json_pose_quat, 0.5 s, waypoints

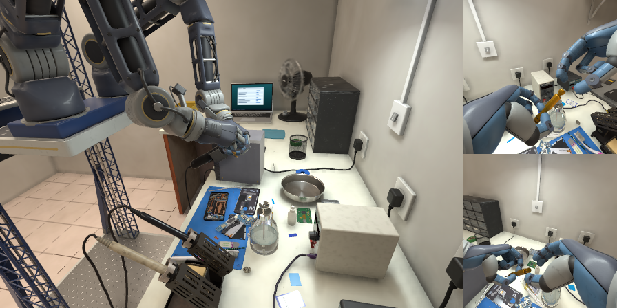R 691 -136 292, 1 69 -73, 100 -1 1, 24, tips 13 21 104, 20 58 105, 5 58 105, -9 34 55. L 696 -90 230, 0 -71 -71, -100 0 0, 1, tips 16 -27 90, 17 -44 92, 5 -38 53, -9 -36 47. Camera 813 -630 516, -21 87 -45, 98 20 -6
{"right": {"position": [0.691, -0.136, 0.292], "rotation": [0.258, -0.658, -0.656, -0.265], "gripper": 0.024, "thumb": [0.013, 0.021, 0.104], "index": [0.020, 0.058, 0.105], "middle": [0.005, 0.058, 0.105], "ring": [-0.009, 0.034, 0.055]}, "left": {"position": [0.696, -0.090, 0.230], "rotation": [0.269, 0.653, -0.654, 0.271], "gripper": 0.001, "thumb": [0.016, -0.027, 0.090], "index": [0.017, -0.044, 0.092], "middle": [0.005, -0.038, 0.053], "ring": [-0.009, -0.036, 0.047]}}

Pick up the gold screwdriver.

{"right": {"position": [0.690, -0.106, 0.263], "rotation": [0.251, -0.661, -0.656, -0.265]}, "left": {"gripper": 0.000, "thumb": [0.017, -0.035, 0.087], "index": [0.017, -0.037, 0.087], "middle": [0.005, -0.037, 0.053], "ring": [-0.009, -0.035, 0.048]}}
